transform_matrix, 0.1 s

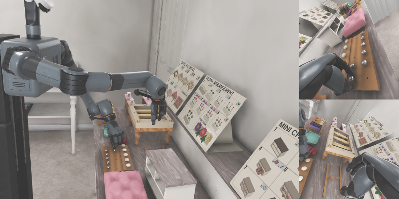R 649 -20 253, 0 0 -100, 23 97 0, 42, tips 17 17 124, 26 76 124, 6 76 125, -13 40 66. L 435 85 33, 7 7 -100, -73 69 0, 2, tips 17 -33 123, 25 -60 125, 6 -44 73, -13 -40 65. Base. Camera 677 -1238 759, -5 95 -32, 99 8 8
right matrix: -0.974 0.228 -0.004 0.649 0.228 0.974 -0.002 -0.020 0.003 -0.003 -1.000 0.253; gripper: 0.042; thumb: 0.017 0.017 0.124; index: 0.026 0.076 0.124; middle: 0.006 0.076 0.125; ring: -0.013 0.040 0.066
left matrix: -0.684 -0.727 0.067 0.435 -0.724 0.687 0.066 0.085 -0.094 -0.003 -0.996 0.033; gripper: 0.002; thumb: 0.017 -0.033 0.123; index: 0.025 -0.060 0.125; middle: 0.006 -0.044 0.073; ring: -0.013 -0.040 0.065
base: 0.000 0.000 0.000

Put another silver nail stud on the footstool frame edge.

right middle: 0.006 0.075 0.125; ring: -0.013 0.041 0.066
left matrix: -0.684 -0.726 0.067 0.435 -0.723 0.687 0.066 0.085 -0.094 -0.003 -0.996 0.035; gripper: 0.000; thumb: 0.018 -0.042 0.121; index: 0.024 -0.049 0.121; middle: 0.006 -0.044 0.070; ring: -0.013 -0.040 0.062
